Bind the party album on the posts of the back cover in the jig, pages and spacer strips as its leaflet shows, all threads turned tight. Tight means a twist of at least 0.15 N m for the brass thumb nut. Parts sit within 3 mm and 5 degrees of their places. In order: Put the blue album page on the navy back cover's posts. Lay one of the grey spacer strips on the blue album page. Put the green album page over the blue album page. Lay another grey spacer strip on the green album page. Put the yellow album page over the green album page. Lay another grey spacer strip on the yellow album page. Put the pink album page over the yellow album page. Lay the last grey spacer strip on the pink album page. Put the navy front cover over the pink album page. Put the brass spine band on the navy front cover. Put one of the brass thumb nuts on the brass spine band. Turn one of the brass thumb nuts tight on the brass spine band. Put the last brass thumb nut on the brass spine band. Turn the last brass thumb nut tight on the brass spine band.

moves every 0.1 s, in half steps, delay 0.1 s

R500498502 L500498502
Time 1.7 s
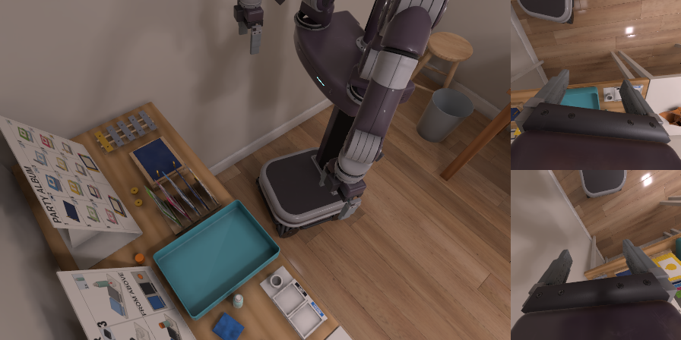C557 R510668479500600500536500407094e554569512 L568690349500600499536499407094e585583394

R500494502 L500494502
R502482502e500482500 L500480502e500482500
R502466504e500464500 L500464502e500464500
R501452504e500454500 L502450504e500452502
R501444504e504454503 L502444504e503450506
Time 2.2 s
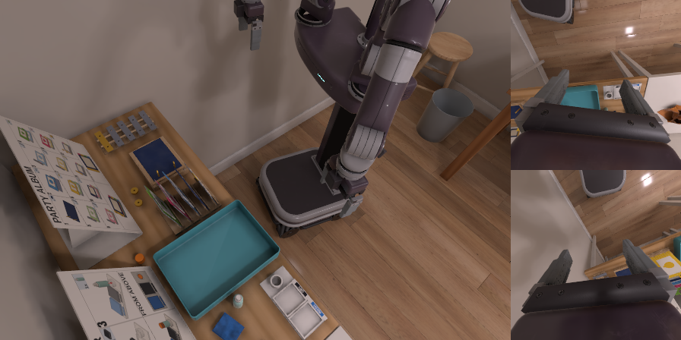C557 R510663479500600500536500407094e554565512 L568685349500600499536500407094e585579394

R500446502e504454503 L500444502e503452506
R500452502e502456502 L500450502e500456502
R500458502e500458500 L500458502e500458500
R500458502e500458500 L500460502e500460498
R502460502e498458498 L500460502e500458498
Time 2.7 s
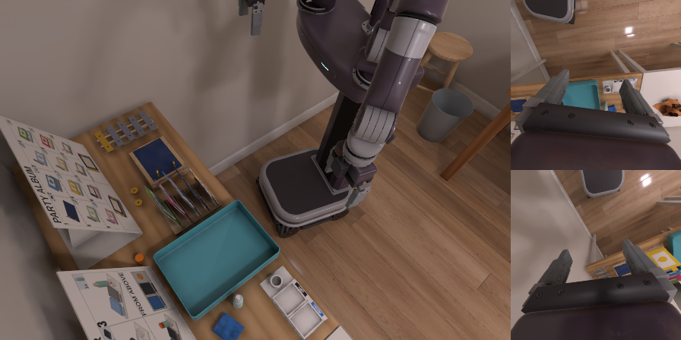C557 R510651480500600500536500407094e554554513 L568673349500600499536499407094e585567395

R502468502e493458495 L502468504e497462494
Re493474495 L502482504e497478494
L500494502
hold
hold
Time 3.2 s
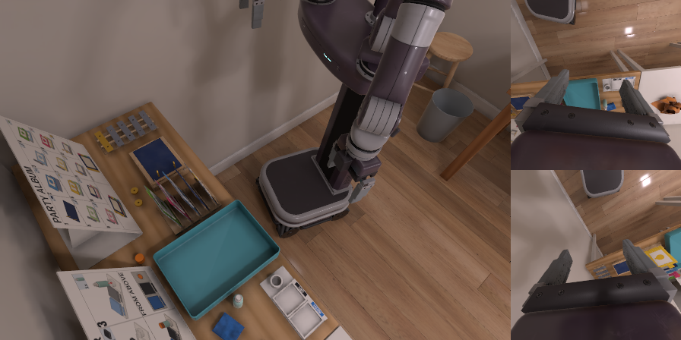C557 R510646479500600500536500407094e553546512 L568668349500600500536500407094e585560394

hold
hold
B503499506
B510496518
B518493532
B525491545
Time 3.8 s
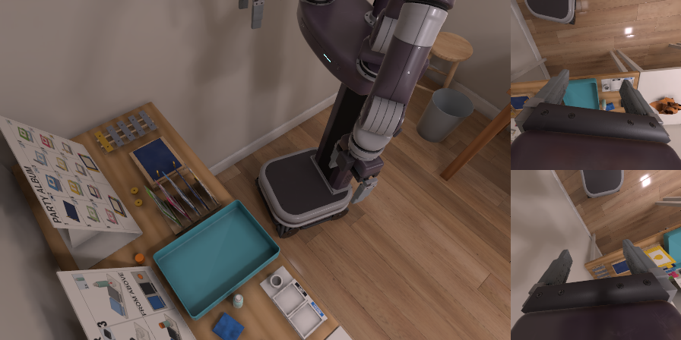C557 R508645477500600500539500408094e548546510 L570668349499600499539500408094e585560394

B532489556
B538487566
B541486572
B544486577
B544485579
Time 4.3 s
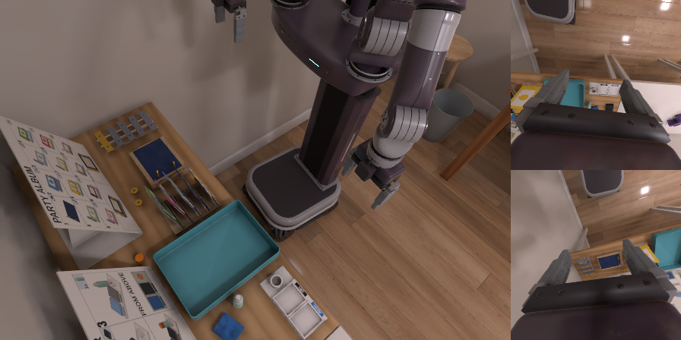C557 R494646458500600500556500417094e529546500 L579668345500600499556500417094e586560392

R500498500 B544485578
B541486573
B537488566
B532489557
B526491546
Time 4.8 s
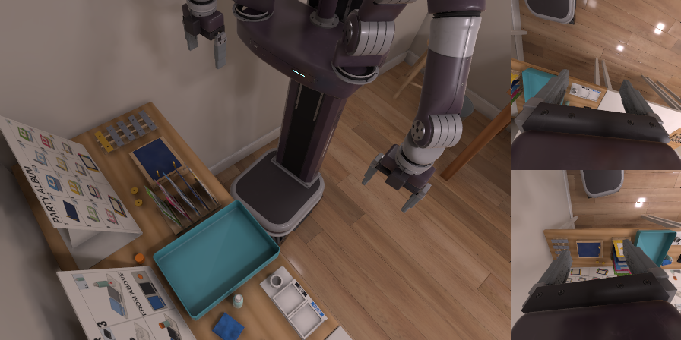C557 R481646429500600500576500435094e504546478 L593668342500600499576500435094e588560390

B519493533
B511496519
hold
hold
hold
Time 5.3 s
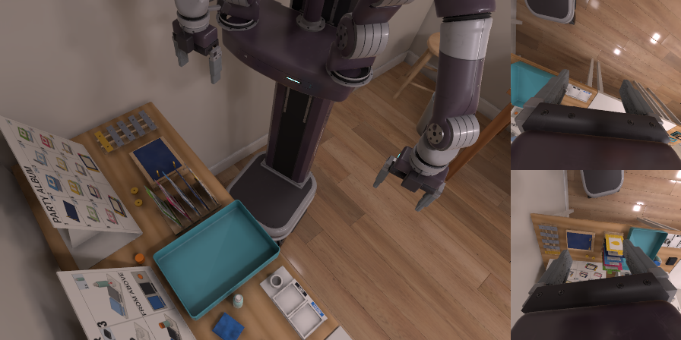C557 R478646416500600500582500443094e496546468 L600668342500600499583500444094e589560389

hold
hold
R493510493496502501476
R492520485492506503460
R486538471486512504460
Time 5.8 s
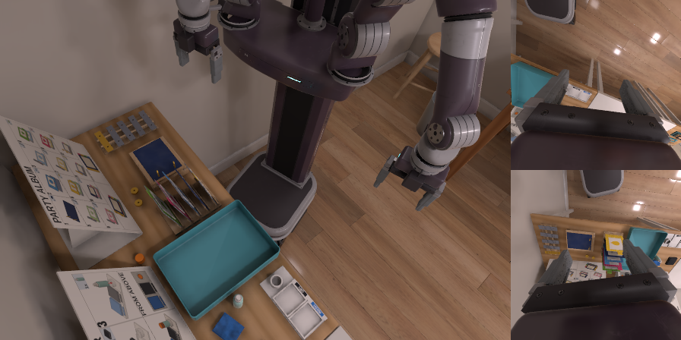C557 R478646416500600499582500443089e496546468 L600668342500600500583500444094e589560389

R480554456480516504484
R475568443474520505500
R472574435470522506500
R471578433469522506500
R472576435467520506500
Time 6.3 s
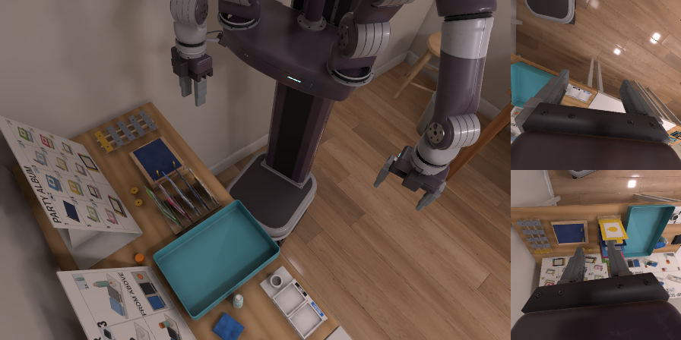C557 R473661403494598483573492432042e491552455 L600668342500600499583500444094e589560389

R477566442469518506500 L501498504
R476558451475514507500
R478552454477512511500
R476548457482510520500
R475546461488510530500
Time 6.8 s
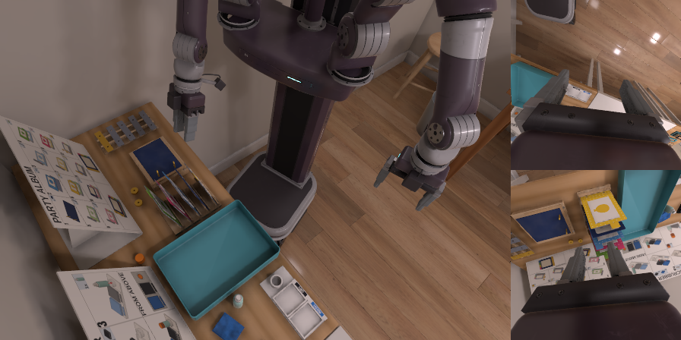C557 R466680387483591461563480425042e486566435 L600668342500600499583500444094e589560389

R473546465494508535500
R476544469497506537500
R479536474500504534500
R483528480502504528500
R486520488500504518500
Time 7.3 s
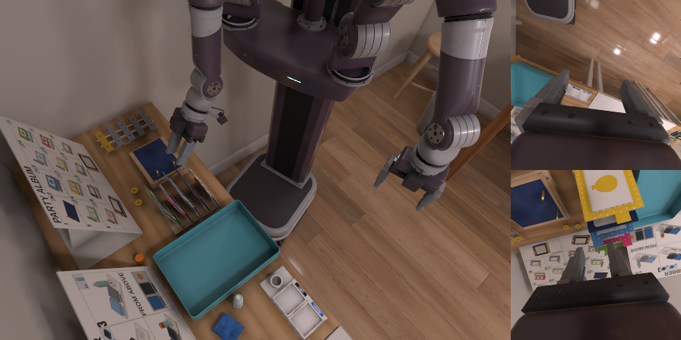C557 R460690378458582460562494422042e489577422 L600668342500600499583500444094e589560389

R489512493500502512500
R494506497
R496504499
hold
hold
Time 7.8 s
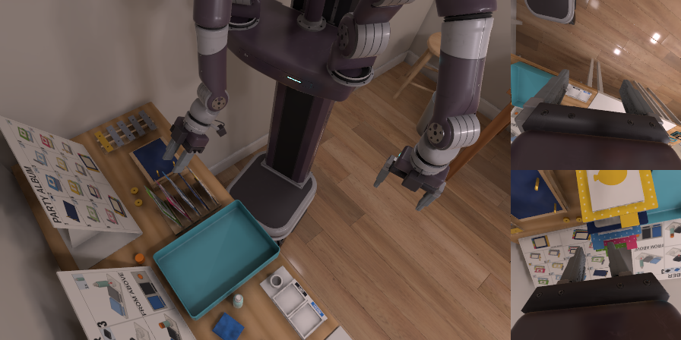C557 R458694376450578462561501421042e491583418 L600668342500600499583500444094e589560389

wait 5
R499498504
R499498506
hold
hold
R500498502
hold
R498500500
R498504496500500500497
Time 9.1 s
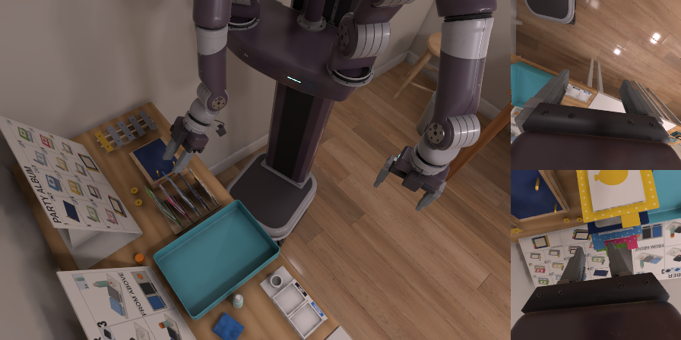C557 R458694376450578462561500421042e491583418 L600668342500600499583500444094e589560389

R493510493
R491516491
R489520491
R489520491
R489514493
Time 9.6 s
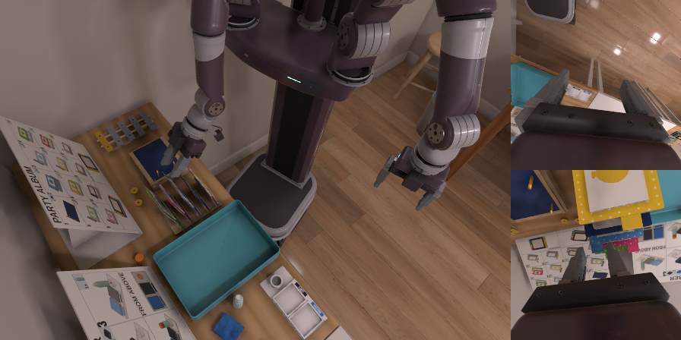C557 R456698374450578462561501421039e489587416 L600668342500600499583500444094e589560389

R492510497
R494506499
R496504501
R498502500
hold
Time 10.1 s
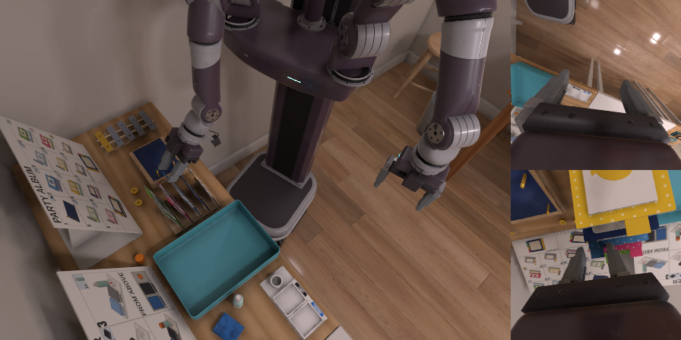C557 R454701372450578462561501421039e488590414 L600668342500600499583500444094e589560389

hold
hold
hold
R501498504500500500461
hold
hold
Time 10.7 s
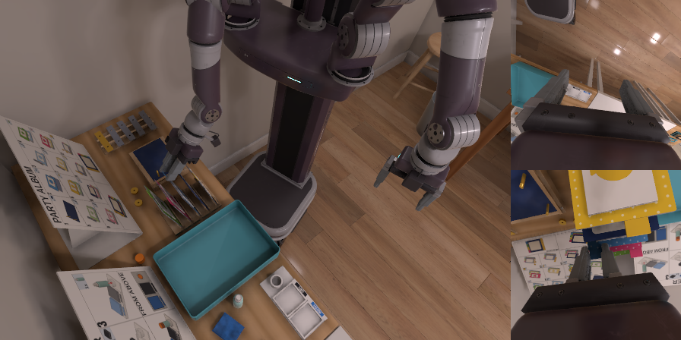C557 R454701372450578462561501421023e488590414 L600668342500600499583500444094e589560389

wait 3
R498490500
R496478499
R492460497
R488448498
R480442503
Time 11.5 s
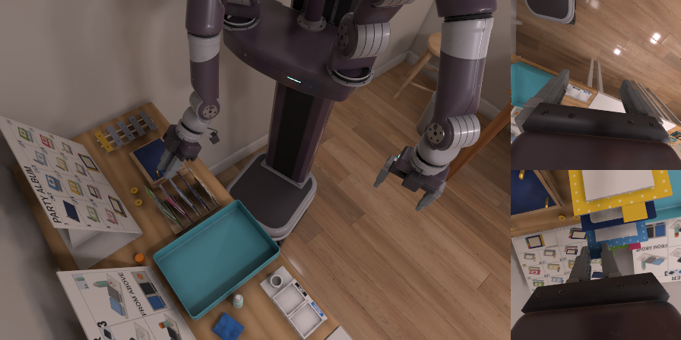C557 R453694371450578462562501421023e487584417 L600668342500600500583500444094e589560389

R470442516
R456452536
R446464555
R438478570
R433484579498504498500
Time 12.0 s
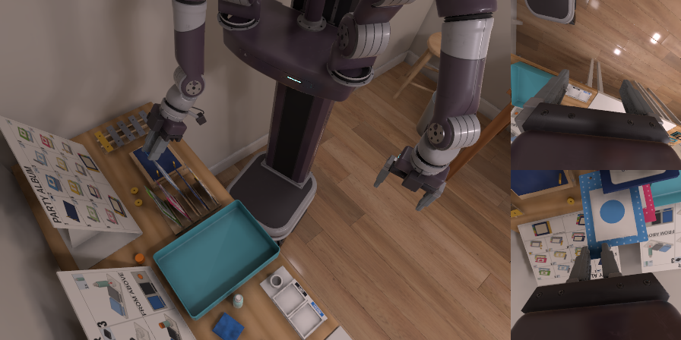C557 R443683379450578461562500421023e482575425 L600668342500600500583500444094e589560389

R437492575497508494500
R444496566497512488500
R452504552494518485500
R457508546493524479500
R463512539493528477500
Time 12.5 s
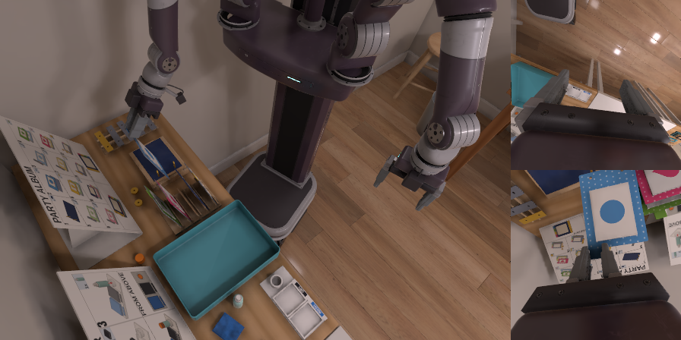C557 R429683395454581463553492416023e470571436 L600668342500600500583500444094e589560389

R467514538493528475500
R470516536493528475500
R472514536495528472500
R472514536497530474500
R474514536499530476500
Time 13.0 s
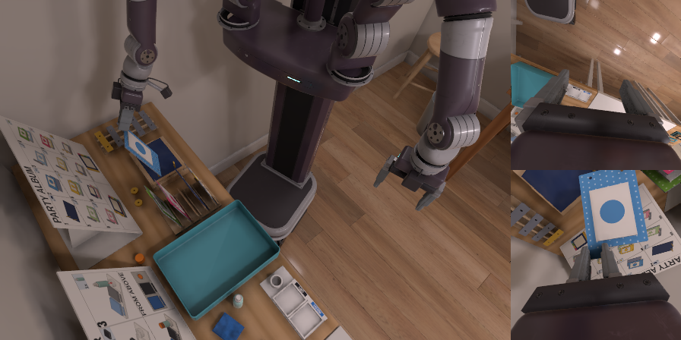C557 R421687404465588469526477406023e462573442 L600668342500600499583500444094e589560389

R478514531503532477500
R479514529507532477500
R485516524507530477500
R489520522507530477500
R492524519505530477500
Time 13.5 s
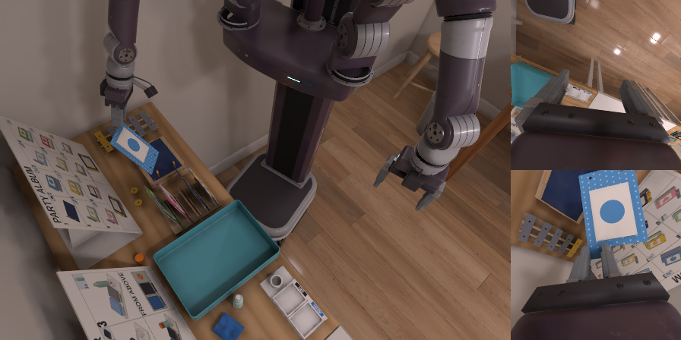C557 R415692412479596482491480402023e454577444 L600668342500600499583500444094e589560389

R494526519503528475500
R498528518498526472500
R500530518496526470500
R502530518494526470500
R503532520493524473500
